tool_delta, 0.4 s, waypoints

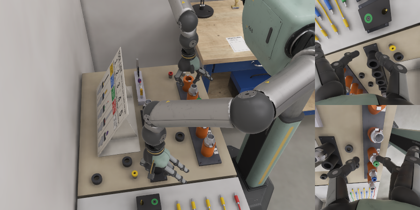R 146 897 947, 8 100 0, 97 -8 23, 40, tips 0 -29 145, 23 97 135, 0 28 147, -23 100 131. L 9 951 528, 6 100 -1, -96 6 27, 39, tips 0 29 145, 23 -103 129, 0 -28 146, -23 -101 130. Base. Camera 1951, 1 74 67, 100 -1 0

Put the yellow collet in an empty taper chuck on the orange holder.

R633436427507501500500t500500500i500505496m500500500r500502498 L475603556502503527501t500500500i500500500m500500500r500498499 B500500500
